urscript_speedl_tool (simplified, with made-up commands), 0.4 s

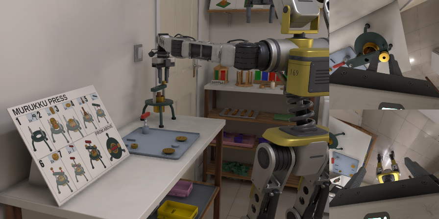R 454 -18 1741, 0 100 0, 96 0 29, 110. L -6 281 1795, 0 100 0, 83 0 56, 27. Base. Camera 486, 0 23 97, 100 0 0

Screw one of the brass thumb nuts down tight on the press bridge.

right: speedl(in_tool([0.000, 0.000, 0.000, 0.00, 0.00, 0.00]), a=5)
right: rq_move(0)
left: speedl(in_tool([0.000, 0.000, 0.000, 0.00, 0.00, -0.15]), a=5)
left: rq_move(170)
set_base([0.000, 0.000, 0.000])
